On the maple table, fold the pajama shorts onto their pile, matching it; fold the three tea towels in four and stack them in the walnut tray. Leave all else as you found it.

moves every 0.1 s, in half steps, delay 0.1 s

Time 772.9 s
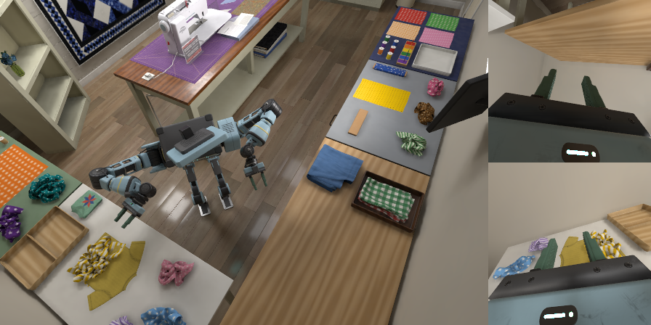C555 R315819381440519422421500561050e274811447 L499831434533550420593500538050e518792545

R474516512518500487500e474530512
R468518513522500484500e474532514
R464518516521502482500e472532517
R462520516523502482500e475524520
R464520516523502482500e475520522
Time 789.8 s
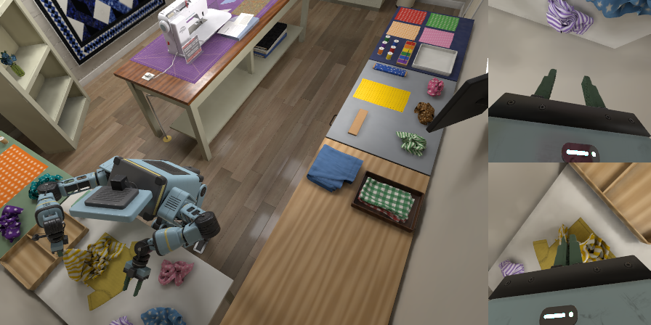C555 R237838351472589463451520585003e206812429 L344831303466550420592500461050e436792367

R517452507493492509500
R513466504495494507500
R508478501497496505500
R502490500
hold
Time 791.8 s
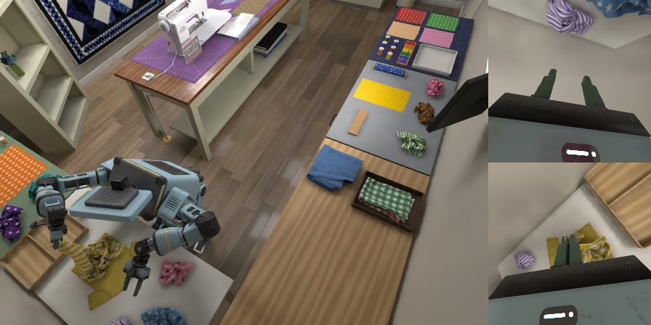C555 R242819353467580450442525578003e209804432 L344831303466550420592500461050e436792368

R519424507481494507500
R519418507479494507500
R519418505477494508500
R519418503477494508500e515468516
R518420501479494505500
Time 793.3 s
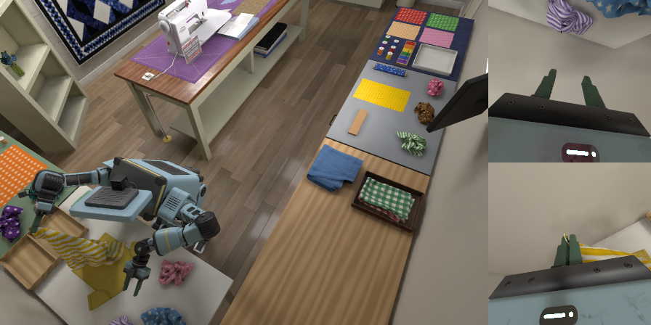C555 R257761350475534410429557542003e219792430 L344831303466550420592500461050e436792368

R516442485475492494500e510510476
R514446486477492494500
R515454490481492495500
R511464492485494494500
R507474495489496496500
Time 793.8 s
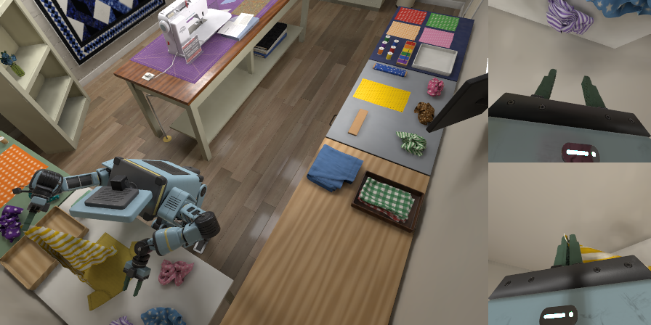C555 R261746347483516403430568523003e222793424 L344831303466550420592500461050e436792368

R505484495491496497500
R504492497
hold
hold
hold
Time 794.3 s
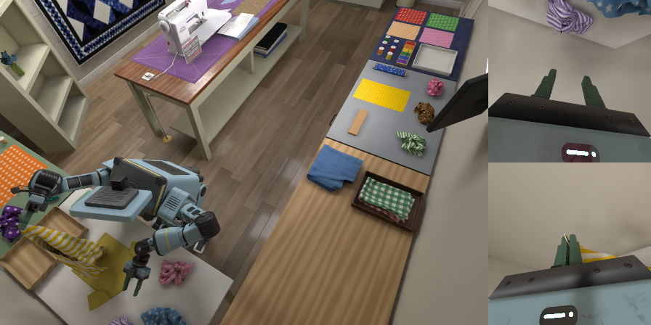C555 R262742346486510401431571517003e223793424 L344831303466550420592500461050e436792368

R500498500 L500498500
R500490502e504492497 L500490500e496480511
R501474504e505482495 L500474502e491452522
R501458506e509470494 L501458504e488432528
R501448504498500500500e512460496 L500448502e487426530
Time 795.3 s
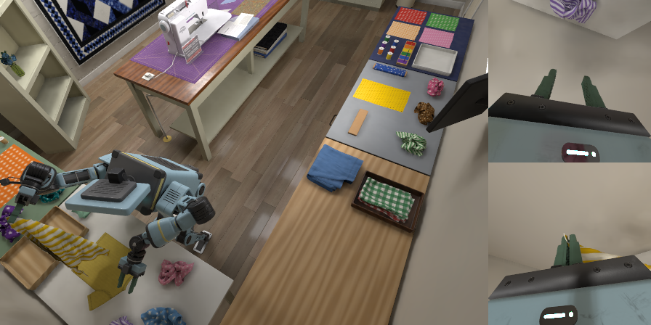C555 R263724347486510401431570517003e227779423 L344813304466550420592500461050e432767378

R500460498e506464499 L500462498e484440517
R500468498e502468500 L500468498e484442513
R497482496e498478498 L500480498e483448509
R497494494502500500500e497492496 Le485468504
L498502500
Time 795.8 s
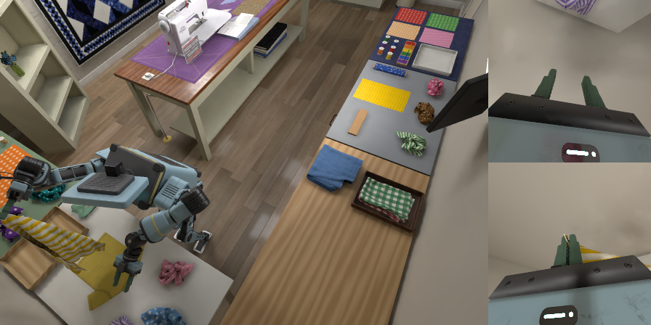C555 R262716346486510401431570517003e227772423 L344805303466550420592500461050e428753381

R500502498500500500500
hold
L500496500500500500500
L500498500
hold
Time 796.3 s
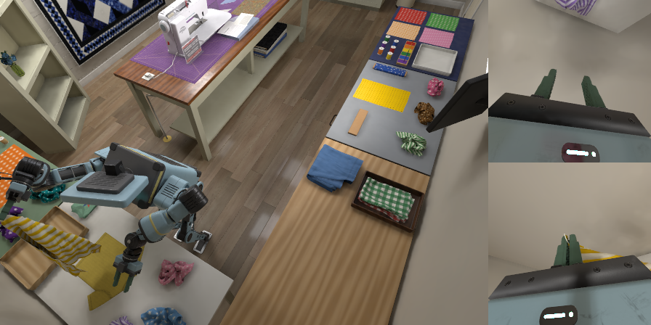C555 R262717346486510402431570517003e227772422 L344806303466550420592500461050e427753381

hold
hold
hold
hold
hold
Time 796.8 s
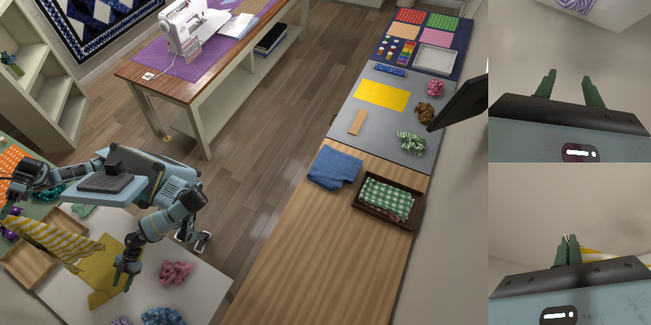C555 R262717345486510402431570517003e227772422 L344806303466550420592500461050e427753381

hold
hold
hold
hold
hold
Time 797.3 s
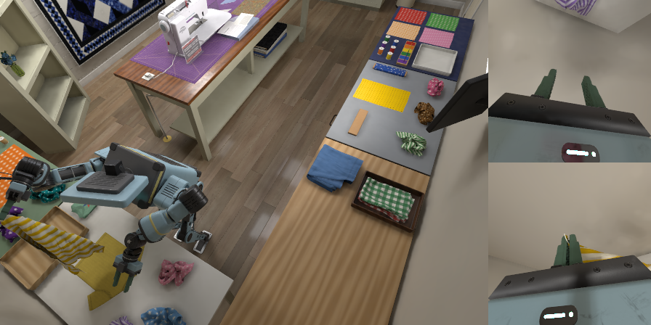C555 R262717345486510402431570517003e227772422 L344806303466550420592500461050e427753381

hold
hold
hold
hold
hold
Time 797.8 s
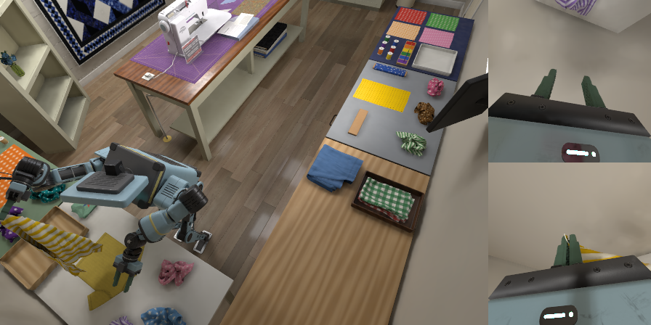C555 R262717345486510402431570517003e227772422 L344806303466550420592500461050e427753381

hold
hold
hold
hold
hold
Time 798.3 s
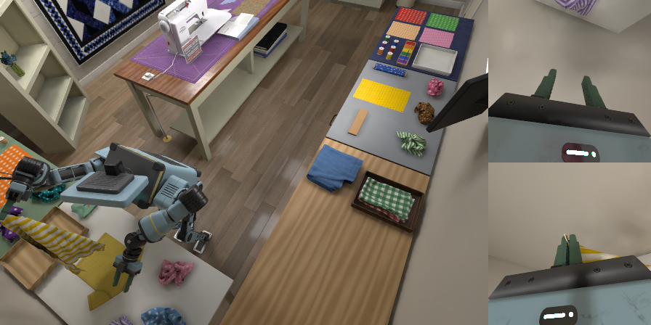C555 R262717345486510402431570517003e227772422 L344806303466550420592500461050e427753381

hold
hold
hold
hold
hold
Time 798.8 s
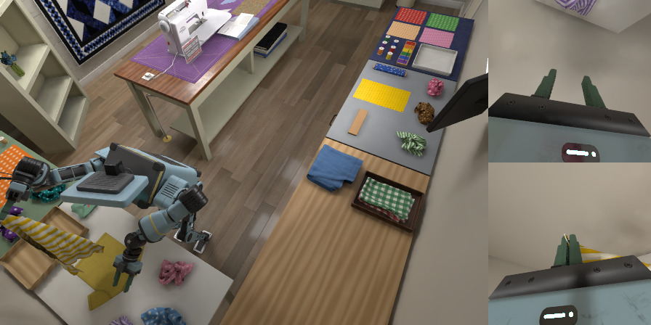C555 R262717345486510402431570517003e227772422 L344806303466550420592500461050e427753381

hold
hold
hold
hold
hold
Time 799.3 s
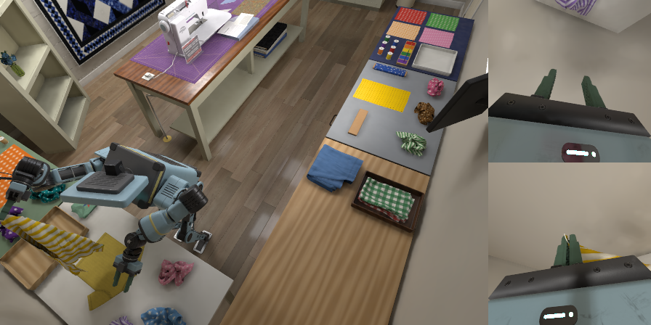C555 R262717345486510402431570517003e227772422 L344806303466550420592500461050e427753381

hold
hold
L494502501503502504500
L482506503504504510500
L467512507507506517500
L451518512510510527500
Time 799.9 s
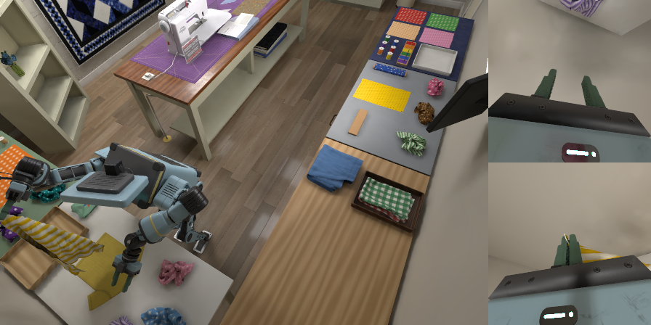C555 R262717346486510402431570517003e227772422 L342806304462550422591505459050e428754379

L440518518514514534500e511536458
L435518523519518542500e513544455
L432516529526518547500e516554451
L435512535530518550500e520564448
L442506540535518553500e525572452
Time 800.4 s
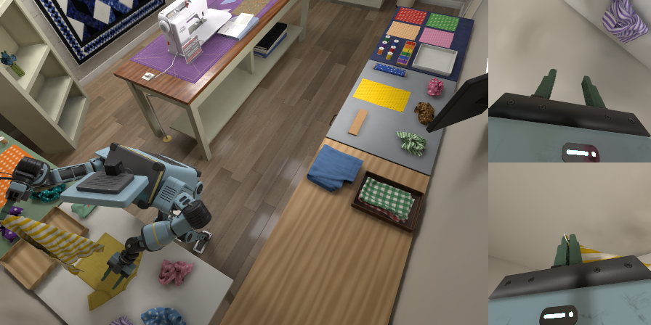C555 R262717346486510402431570517003e227772422 L323811311432542440573549452050e431768365

L450502540537518555500e528578457
L464498538539518553500e529580465
L477494536540518550500e532582475
L491490532542516546500e534582482
L502494528541514540500e535576492
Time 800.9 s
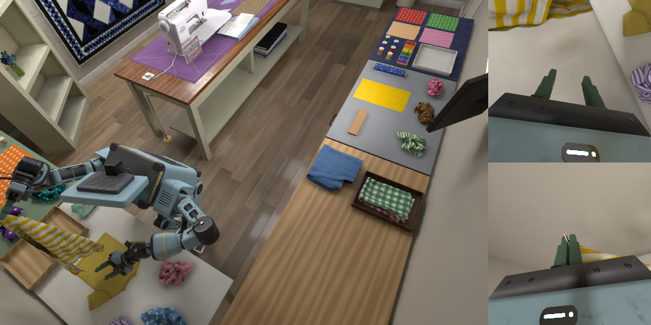C555 R262717345486510402431570517003e227772422 L314811320409521464533590470050e439789357

L512494522536512535500e533568501
L517498518531512528500
L520498513528510522500
L520500509523506517500
L517502507516506512500
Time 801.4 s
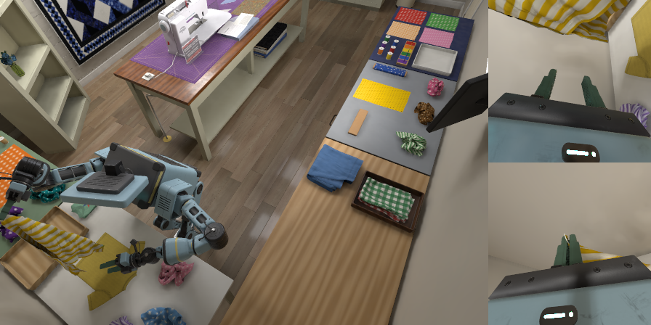C555 R262717345486510402431570517003e227772422 L319810325403506477507600495050e446804358

L513502506511504508500
L509500503507502505500
L502502502
hold
hold
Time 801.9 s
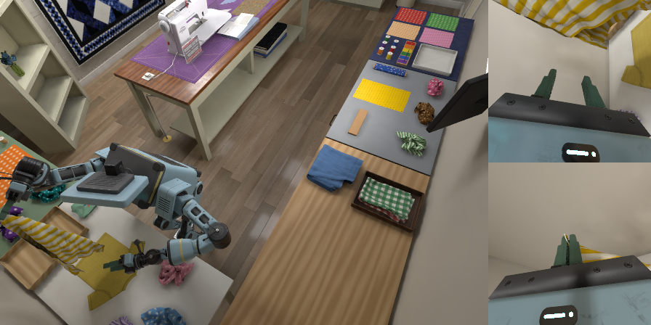C555 R262717345486510402431570517003e227772422 L321811325402503479503600500050e448807360

hold
B497500500
B488500500
B476500500
B464500500
B454500499
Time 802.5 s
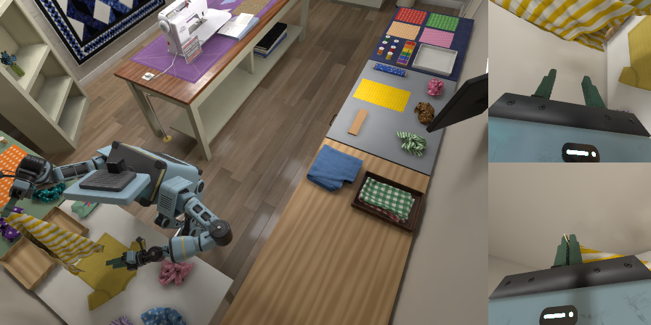C555 R265717350486511402431570517003e230772427 L324811331402504479504600501050e450807364

B445500499
B439500499
B436500499
B436500499
B437500499
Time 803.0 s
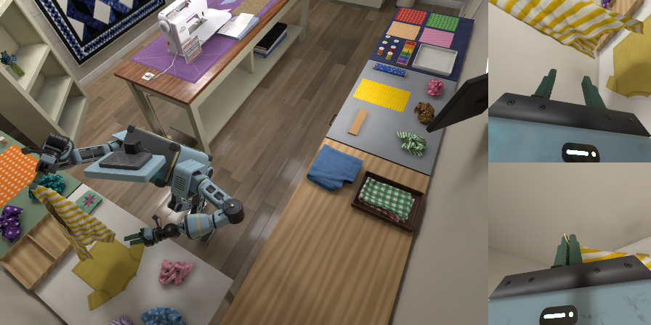C555 R280717380486510402431570517003e243772453 L338810359402503480503600500050e464807390

B442500500
B448500500
B457500499
B468500499
B480500500
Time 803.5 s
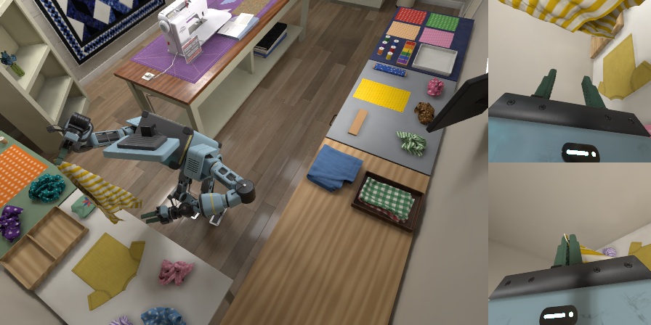C555 R293716405485510402431570517003e258772480 L352810385402503480503600500050e478807416

hold
B501501503
B505503509
B508505517
B510507524
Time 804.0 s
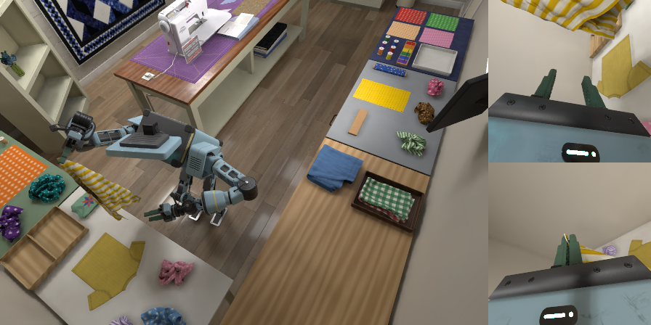C555 R296717405487510401431570516003e260772482 L355811385403504478504600500050e482807421

B512508530
B515510536
B518512543
B520514549
B522516554
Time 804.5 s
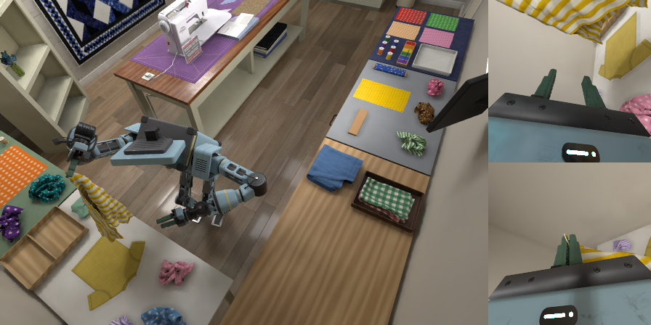C555 R316717384503510401429570505003e270772454 L378811373407504463503600501050e498807428

B524517559
B527519564
B529520568
B530521572
L502500500 B531522576
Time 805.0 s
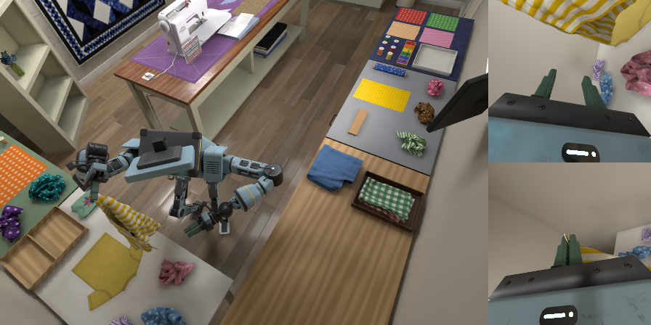C555 R350717359524510403430570490003e286772422 L412811362417504444503600502050e515807440

B532524579
B533524581
B534525583
B534525584
B535525585
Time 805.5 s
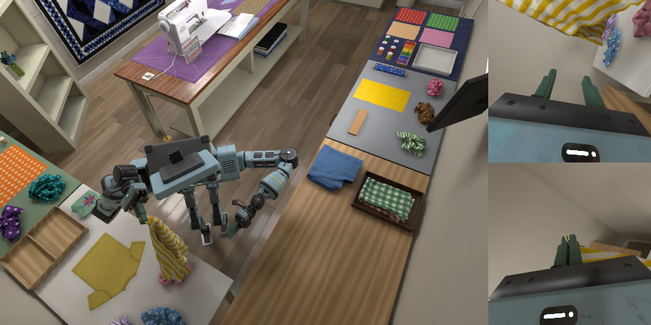C555 R410717337554510417437570468003e334772373 L468811361440504420502600503050e541807471

B535525585
B535526585
B534526583
B533525582
B532524580
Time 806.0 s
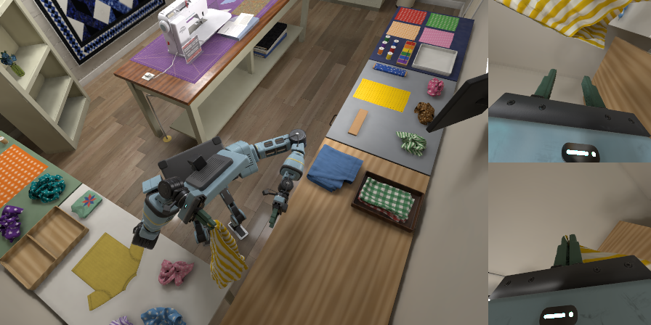C555 R465717335576510436449570451003e376772349 L514811374465504406501600503050e552807497

B532522577
B531521574
B529521571
B527520566
B526518562
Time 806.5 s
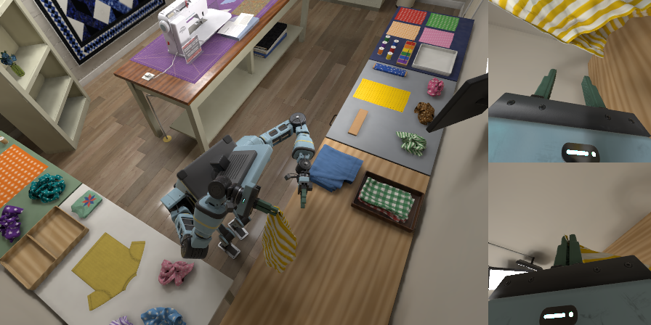C555 R517717348591510459464570439003e429772337 L553811400493504400501600504050e555807529

B524516557
B521514551
B519513545
B517511540
B514510534
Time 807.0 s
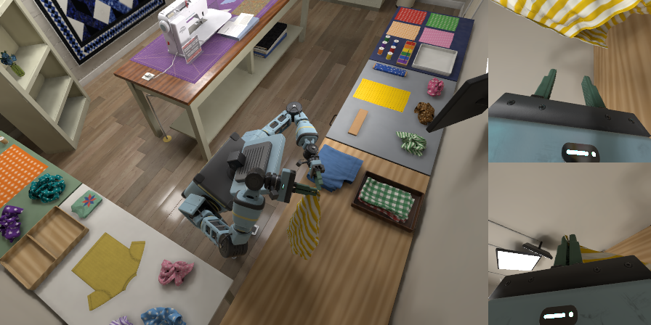C555 R551717367597510478477570433003e468772338 L575810424512503401500600503050e552807552

B511508527
B508505519
B506503513
hold
hold
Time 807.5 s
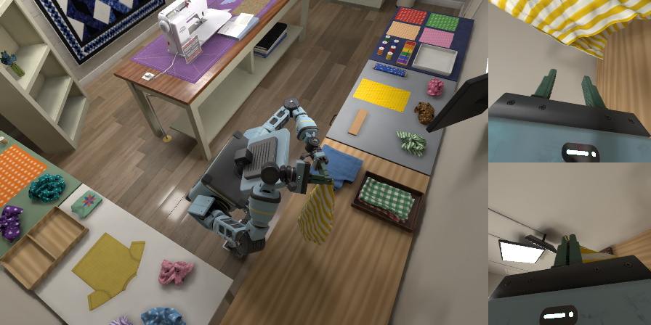C555 R563717376598510486483570431003e486772341 L583811435520503402500600503050e549807562

hold
hold
hold
hold
hold
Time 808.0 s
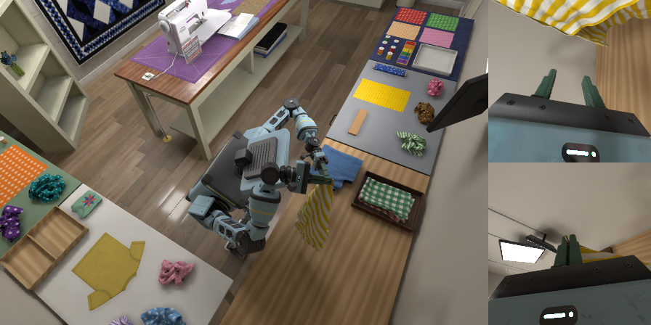C555 R563717376598510486483570431003e486772341 L583811434520504402500600503050e550807562

hold
hold
hold
hold
hold
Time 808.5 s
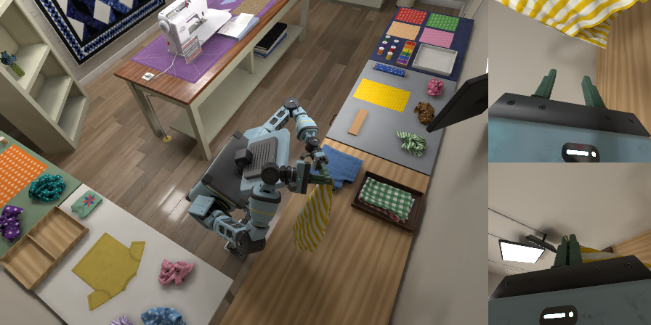C555 R563717376598510486483570431003e486772341 L583811434520503402500600503050e550807562

hold
hold
hold
hold
hold
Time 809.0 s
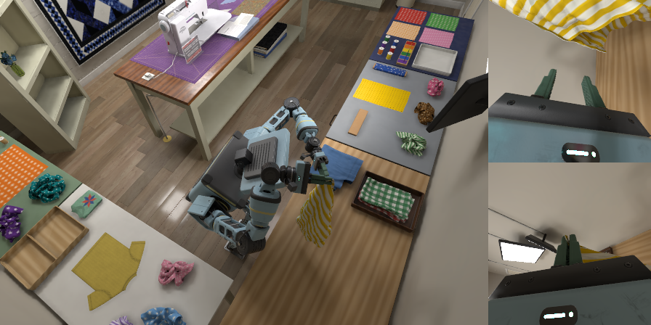C555 R563717376598510486483570431003e486772341 L583810434520503402500600503050e550807562

hold
hold
hold
hold
hold
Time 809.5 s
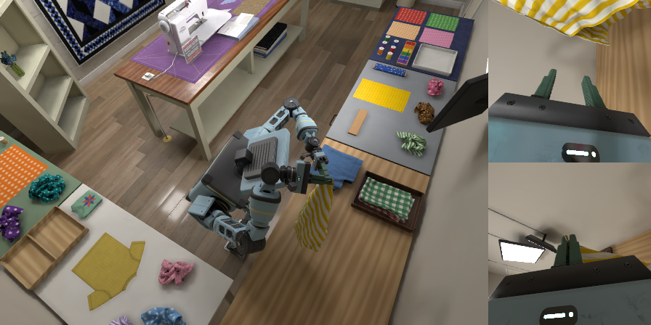C555 R563717376598510486483570431003e486772341 L583810434520503402500600503050e550807562

hold
hold
hold
hold
hold
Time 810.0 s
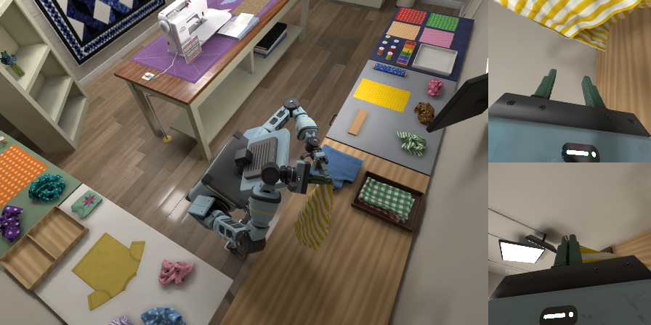C555 R563717376598510486483570431003e486772341 L583810434520503402500600503050e550807562

hold
hold
hold
hold
hold
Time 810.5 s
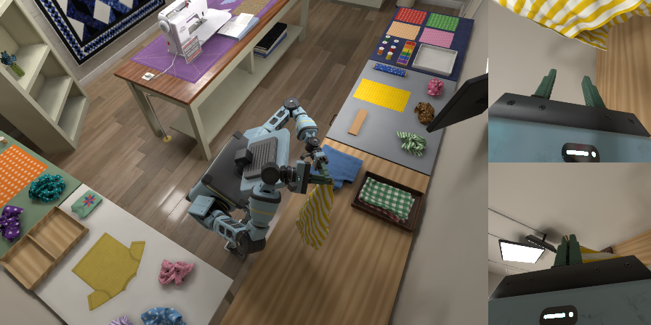C555 R563717376598510486483570431003e486772341 L583810434520503402500600503050e550807562

hold
hold
hold
hold
hold
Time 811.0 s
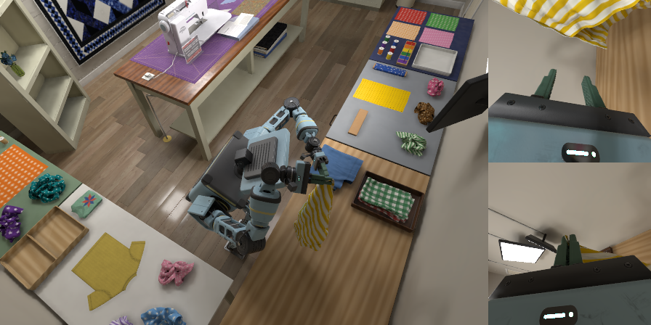C555 R563717376598510486483570431003e486772341 L583810434520503402500600503050e550807562

hold
hold
hold
hold
hold
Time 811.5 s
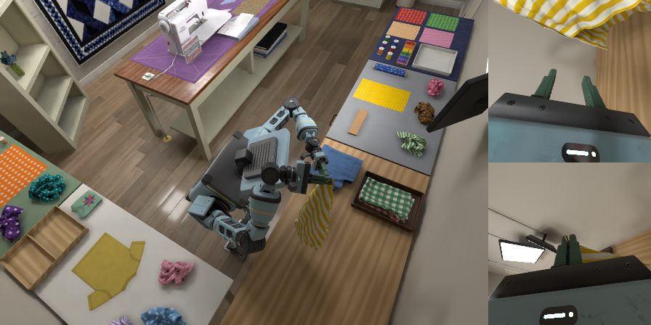C555 R563717376598510486483570431003e486772341 L583810434520503402500600503050e550807562

hold
hold
hold
R500500500498500500500
R500500500494498501500
R500500500492498501500
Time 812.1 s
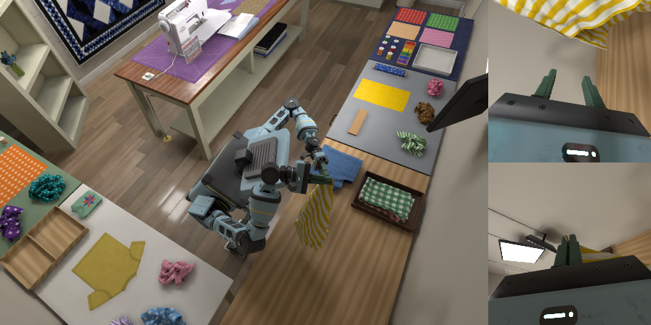C555 R563717376598510486482570431003e486772341 L583810434520503402500600503050e550807562

R500500500490498502500
R500498500488498500500
R502498500486498500500
R502500500484498503500
R502500498480496503500
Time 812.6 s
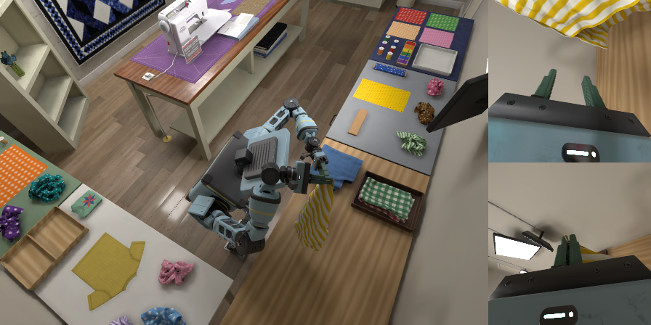C555 R563717376599510486483562424003e485772341 L583810434520503402500600503050e550807562

R500500498478496503500
R500500498478496503500
R502500500476496502500
R502500500474496502500
R502500502472496502500
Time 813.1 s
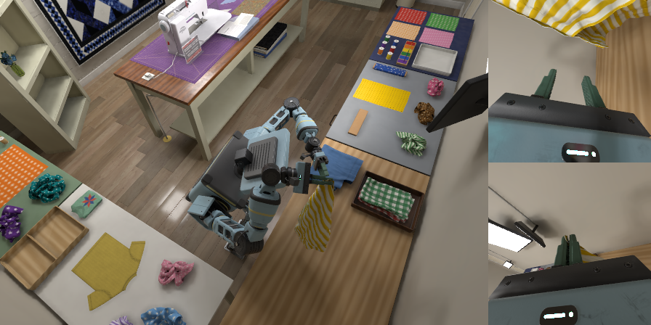C555 R564717375599510488485543411003e483771340 L583810434520503402500600503050e550807562

R502500500470496505500
R502500500470494505500
R502500500468494503500
R502500498468494503500
R502500498466494503500
